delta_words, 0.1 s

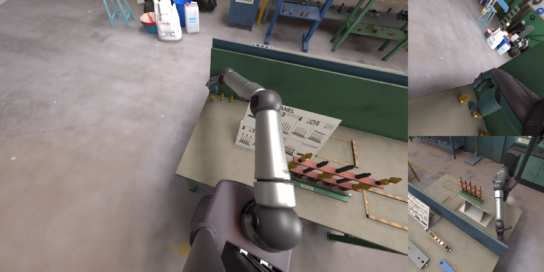R 61 739 729, 0 100 0, -45 0 90, 34, tips 15 22 124, 24 71 125, 6 71 126, -10 40 66, -21 39 59. Base. Head 25 62. Camera 834, 0 88 47, 100 0 0

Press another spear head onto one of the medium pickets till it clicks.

R right 1 down 19 near 1 open 1t500499500i500500500m500501500r500500500l500500499
